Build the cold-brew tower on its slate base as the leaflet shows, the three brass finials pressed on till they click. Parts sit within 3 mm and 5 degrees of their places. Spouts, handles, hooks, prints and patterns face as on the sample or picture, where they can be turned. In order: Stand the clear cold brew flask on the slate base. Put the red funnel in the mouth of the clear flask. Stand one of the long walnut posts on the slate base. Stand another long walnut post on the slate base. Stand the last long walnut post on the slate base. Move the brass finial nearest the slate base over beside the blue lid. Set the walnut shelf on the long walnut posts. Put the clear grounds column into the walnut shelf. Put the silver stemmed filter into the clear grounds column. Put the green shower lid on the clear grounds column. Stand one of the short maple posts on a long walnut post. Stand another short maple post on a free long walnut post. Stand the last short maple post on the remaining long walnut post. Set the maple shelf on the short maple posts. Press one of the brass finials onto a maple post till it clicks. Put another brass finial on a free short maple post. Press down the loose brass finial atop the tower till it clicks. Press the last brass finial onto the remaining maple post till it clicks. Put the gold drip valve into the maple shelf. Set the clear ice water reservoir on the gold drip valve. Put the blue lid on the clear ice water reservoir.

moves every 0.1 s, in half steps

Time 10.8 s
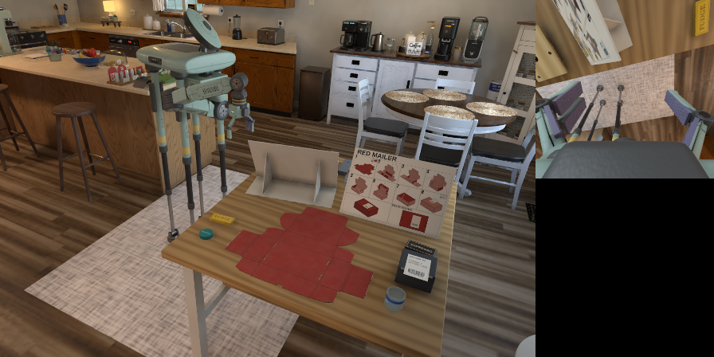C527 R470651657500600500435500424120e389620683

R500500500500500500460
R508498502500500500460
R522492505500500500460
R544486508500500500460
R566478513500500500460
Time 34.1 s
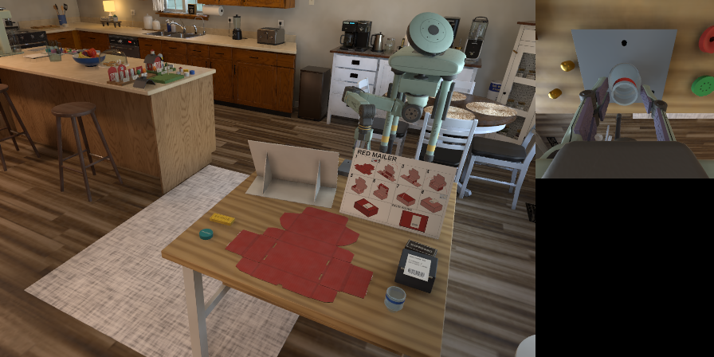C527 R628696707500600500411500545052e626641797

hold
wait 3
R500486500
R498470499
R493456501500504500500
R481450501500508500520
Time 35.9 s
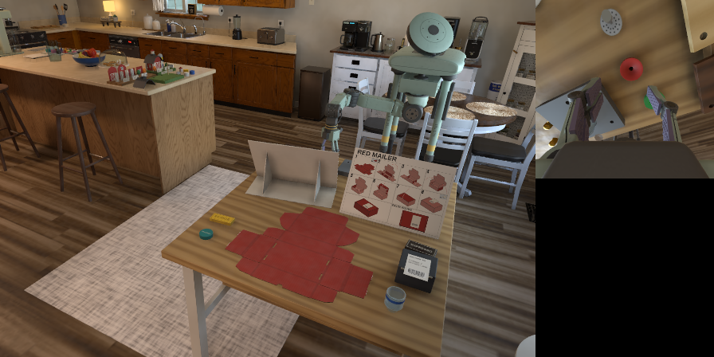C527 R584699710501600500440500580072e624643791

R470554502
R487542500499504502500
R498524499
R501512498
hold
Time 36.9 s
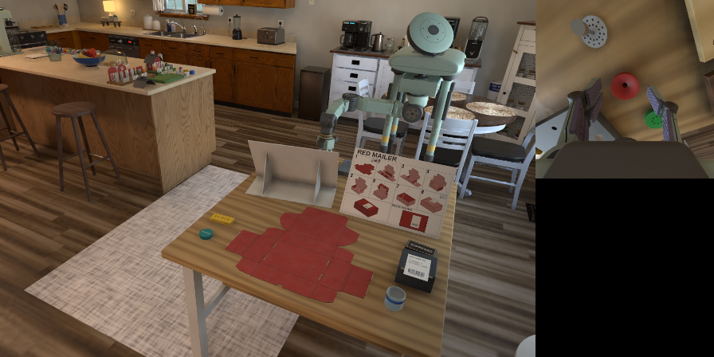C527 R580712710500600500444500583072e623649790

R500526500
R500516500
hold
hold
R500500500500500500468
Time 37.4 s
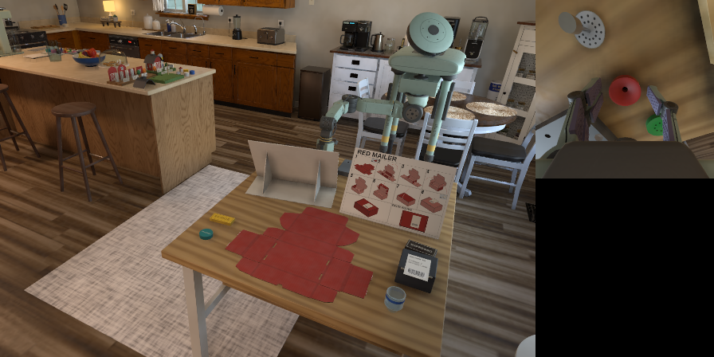C527 R580715710500600500444500583072e623651790

hold
hold
hold
hold
hold
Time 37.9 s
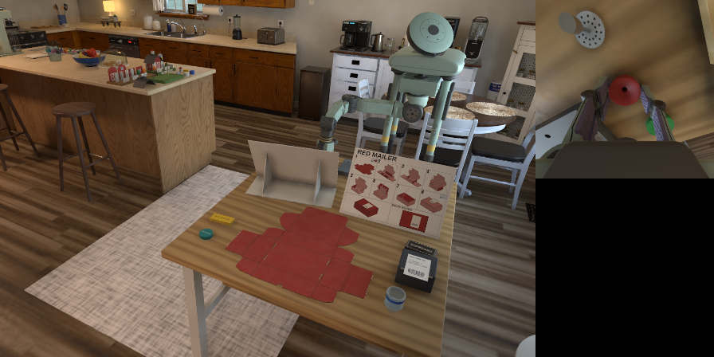C527 R580715710500600500444500583048e623651790

hold
hold
hold
hold
R500486500
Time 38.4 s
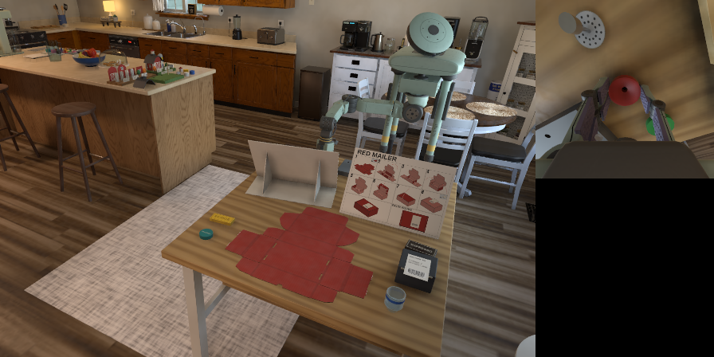C527 R580715710500600500444500583048e623651790

R503470499500500500490
R516450500
R532438499
R553434499
R570436497
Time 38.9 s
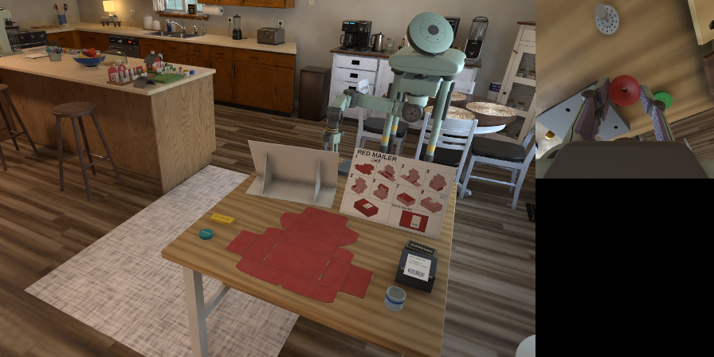C527 R589700709499600500444500583048e624644792

R582442496
R586448496
R587452495
R589452496
R589456496
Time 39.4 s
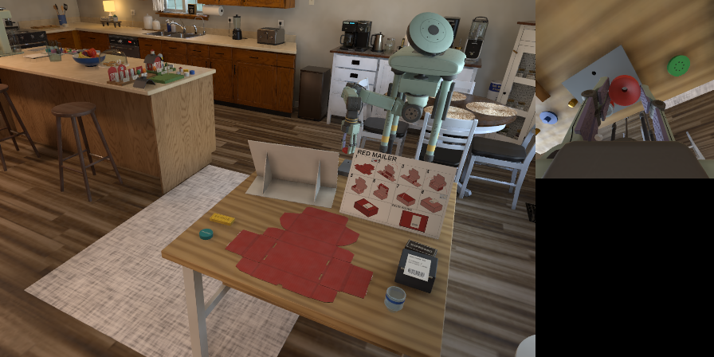C527 R612686708499600500444500583048e627635797

R587462495
R573484496
R556506498
R537524499
R517530498
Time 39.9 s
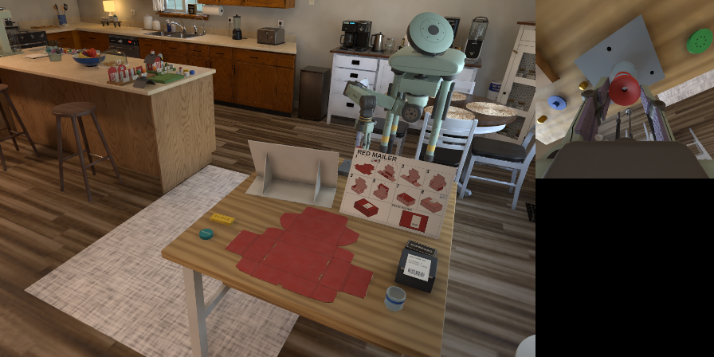C527 R628686707500600500444500583048e628633797

R505522498
R500510500
R500504500
R500502500
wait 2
R500502500
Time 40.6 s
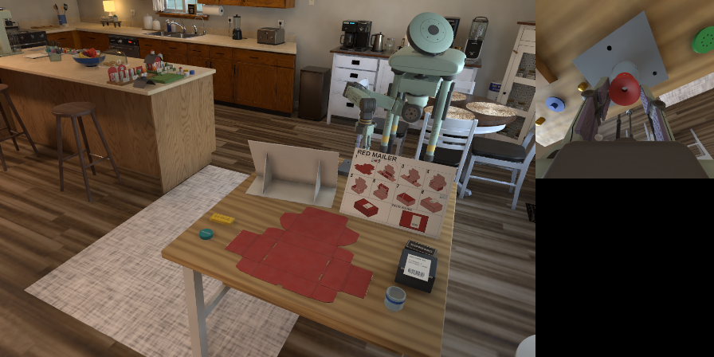C527 R628688707500600500444500583048e627634798

R502504501
R502508501
R500510500
R500510500
R500510500
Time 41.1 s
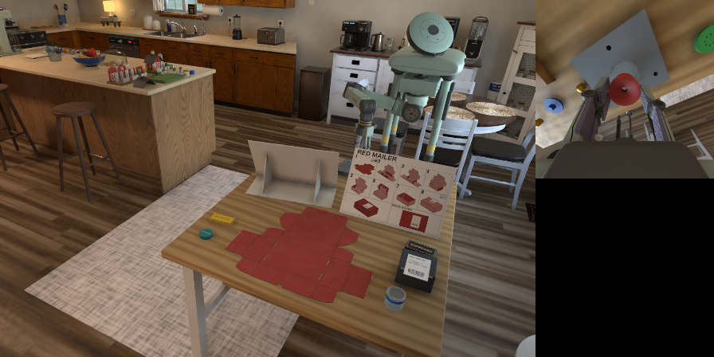C527 R628691707500600500444500583048e627635798

R500510500
R500510500
R500510500
R500500500
hold
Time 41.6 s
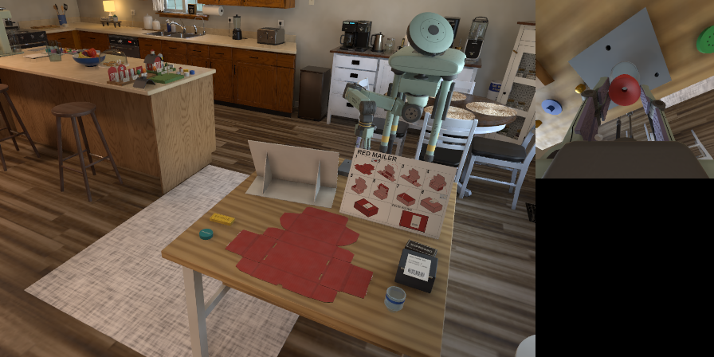C527 R628692707500600500444500583048e627636798

hold
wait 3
R500500500500500500514
hold
hold
hold
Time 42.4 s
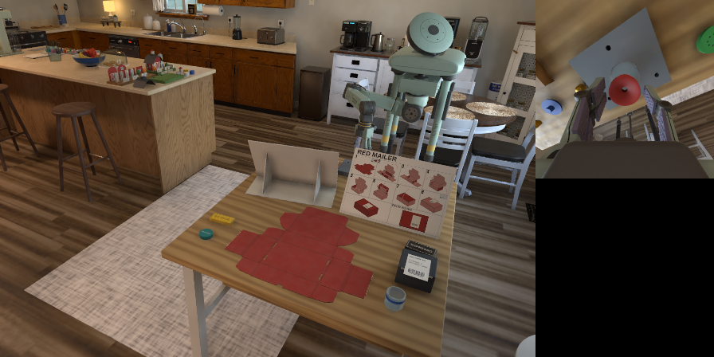C527 R628692707500600500444500583062e627636798

hold
hold
R500486500
R501468498500500500482
R507446488
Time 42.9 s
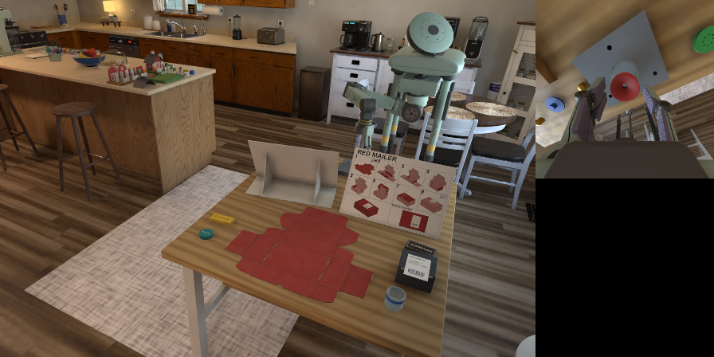C527 R629687707500600500444500583058e627634798

R515434472
R526436448
R534444428
R540456417
R545462413
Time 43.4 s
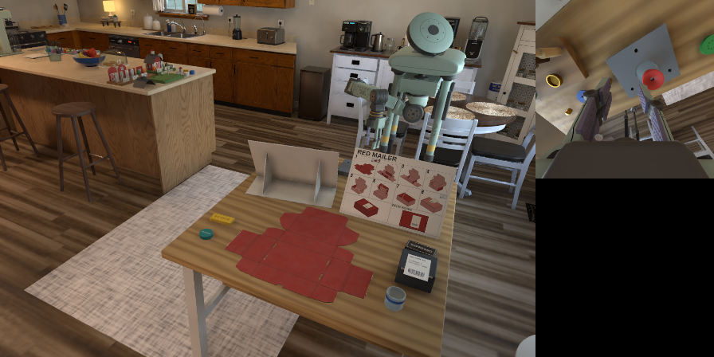C527 R637672690500600500444500583044e626625781

R545468413
R543468412
R543470412
R546468411
R546466411
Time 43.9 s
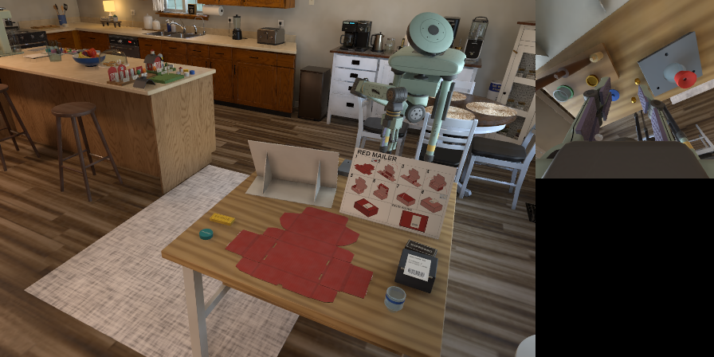C527 R649663665500600500444500583044e628618754

R542468414
R543472412
R543480412
R539500423
R528520444
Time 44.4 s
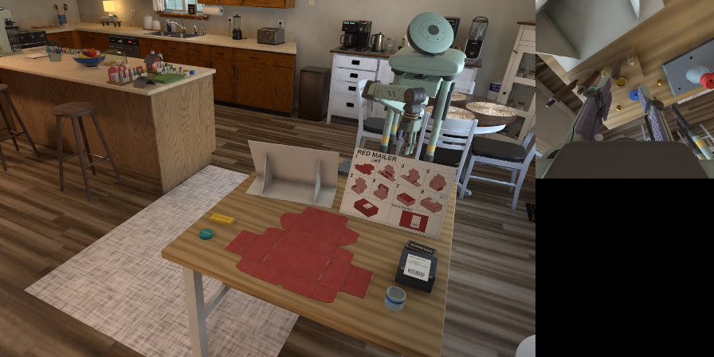C527 R660659643500600501444500583044e638616730

R515532467
R506536485e500510491
R500526496
R500512500
hold
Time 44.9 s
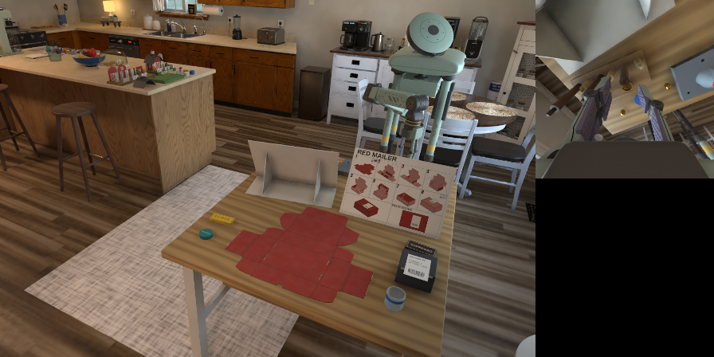C527 R662665640500600500444500583044e639618726

hold
hold
R502510501
R504522502
R502538501
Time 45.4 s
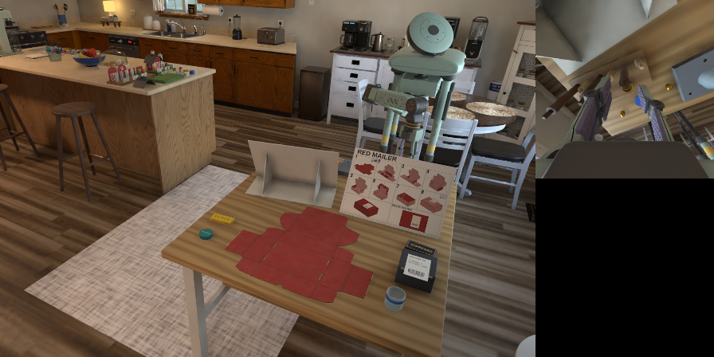C527 R662669640500600500444500583044e638619726

R500548500
R500552500
R500548500
R500542500
R500528500
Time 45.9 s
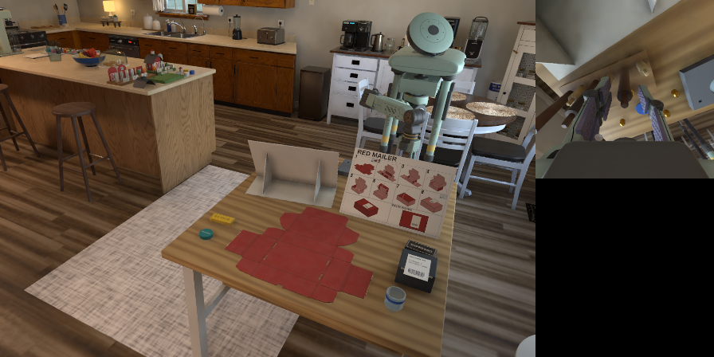C527 R662681640500600500444500583044e636625726

R500514500
hold
hold
R500500500500500500468
hold
hold
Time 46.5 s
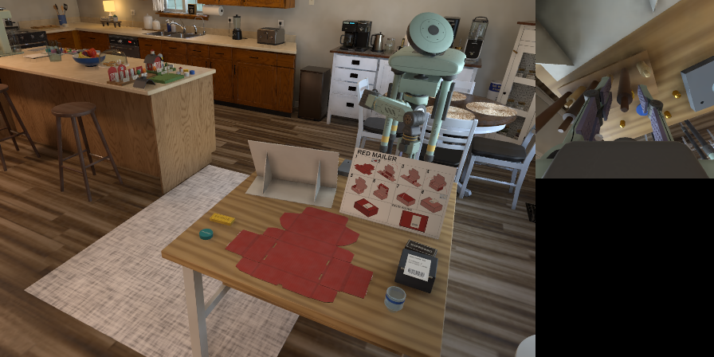C527 R662682640500600500444500583040e635626726

hold
hold
hold
hold
hold
